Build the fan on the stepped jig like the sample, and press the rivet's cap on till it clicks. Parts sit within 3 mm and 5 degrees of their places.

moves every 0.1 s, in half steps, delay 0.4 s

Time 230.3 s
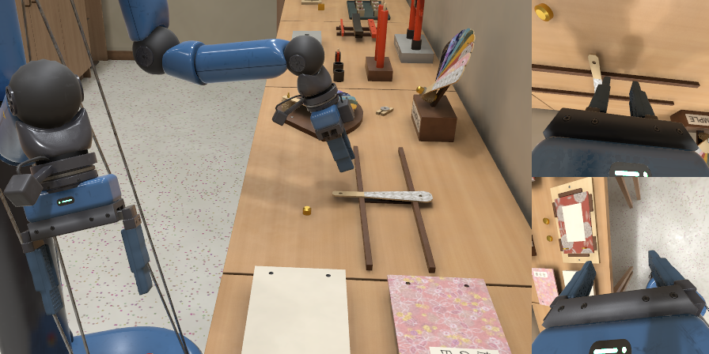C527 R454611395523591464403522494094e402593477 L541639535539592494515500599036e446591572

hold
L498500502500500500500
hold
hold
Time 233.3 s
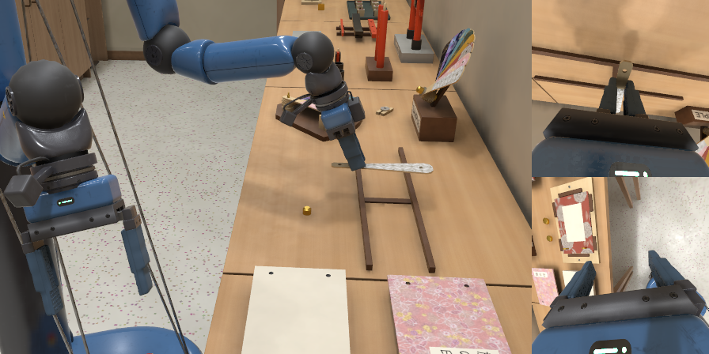C527 R454611395523591464403522494094e402593477 L544634527540592496511500599017e451589568

L474502603502524500500
L474502601502524500500
L476502600500526500500
L476502602500526500500
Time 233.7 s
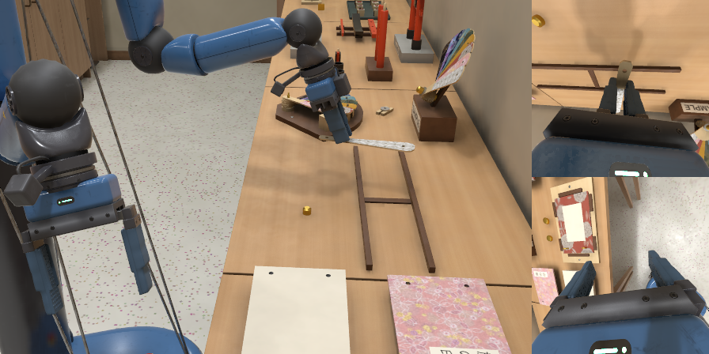C527 R454611396523591464403522494094e402593477 L539629551537592487531501595017e442592577

L475502605502524500500
L476500602502524500500
L476500602502526500500
L476502602502526502500
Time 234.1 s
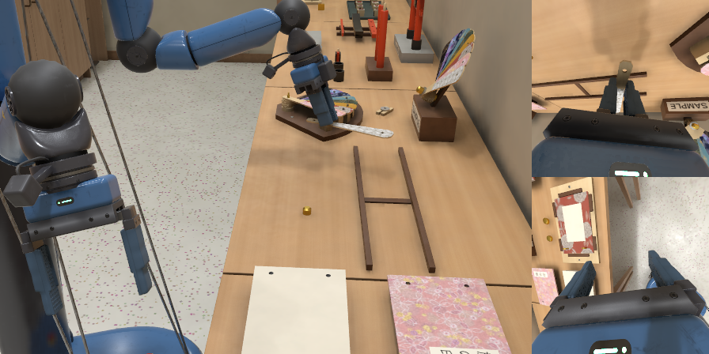C527 R453611395523591465403522494094e402593477 L533630573534592480549501587017e435592581

L474502603502526502500
L474500603502526500500
L476502600500524500500
L477502596500524502500
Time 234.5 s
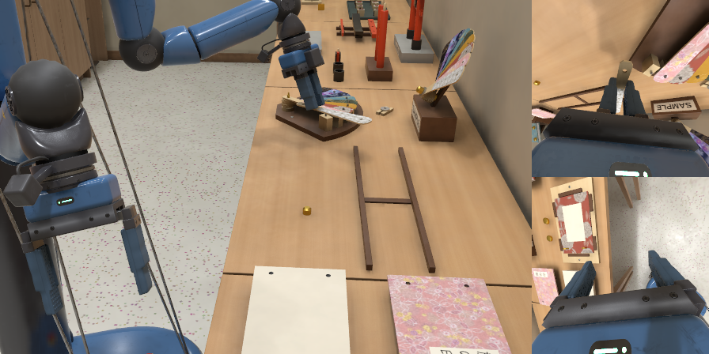C527 R454611395523591464403522494094e402593477 L528630596531592474564500576017e436592583

L480500584502522502500
L484500561502514500500
L491500536502508500500
L496500515
